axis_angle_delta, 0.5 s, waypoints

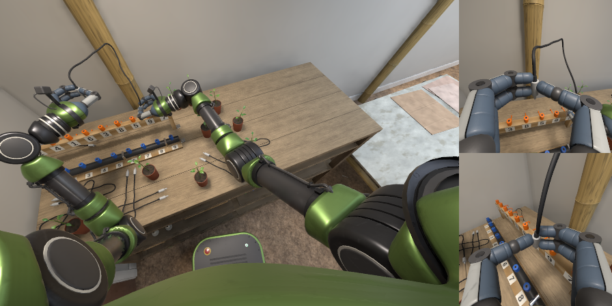R 669 286 1088, 35 90 -27, 93 -37 -2, 4, tips 0 -11 128, 12 11 130, -12 11 130. L 607 392 1241, 99 6 -8, 5 -100 -5, 4, tips 0 10 127, 12 -11 130, -12 -12 130. Base. Camera 101 -7 1608, 50 -7 -86, -13 -99 0

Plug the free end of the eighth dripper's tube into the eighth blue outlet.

right position: 7.5 -5.5 -1.5; rotation: -0.25 -0.35 -0.90 10.3; gripper: 0.0; thumb: 0.0 1.0 -0.6; index: 0.0 -0.7 -0.4; middle: 0.0 -0.9 -0.5
left position: 7.2 3.1 -13.4; rotation: 0.21 -0.20 0.96 15.3; gripper: 0.0; thumb: 0.0 -0.9 -0.5; index: 0.0 0.7 -0.4; middle: 0.0 0.8 -0.5
base: 0.0 0.0 0.0
